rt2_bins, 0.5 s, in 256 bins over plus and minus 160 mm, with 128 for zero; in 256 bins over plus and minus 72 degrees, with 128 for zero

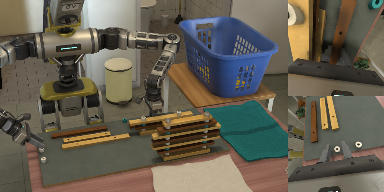R 451 -190 55, 1 72 -70, 100 -1 0, 34. L 378 337 27, 0 0 -100, -100 -1 0, 27. Base. Camera 1993 -218 1112, -83 26 -49, 30 95 1

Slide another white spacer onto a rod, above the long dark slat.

0 128 128 128 128 128 128 177 129 127 150 128 128 128 214 128 128 128
